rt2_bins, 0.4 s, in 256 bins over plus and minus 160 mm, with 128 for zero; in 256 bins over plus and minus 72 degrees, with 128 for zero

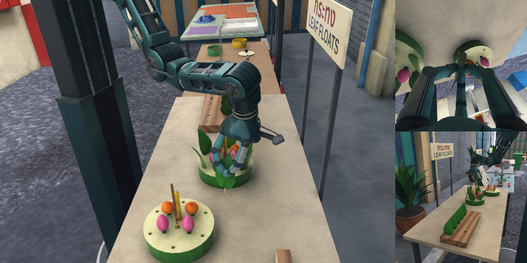R 457 -179 152, -25 -32 -91, -28 -88 39, 4, tips 0 -14 152, 6 4 152, -9 5 151. Base. Camera 690 -760 629, -40 77 -50, 90 42 -8

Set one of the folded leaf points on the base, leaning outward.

0 106 93 116 135 132 90 255 128 128 128 128 128 128 128 128 128 128 128 128
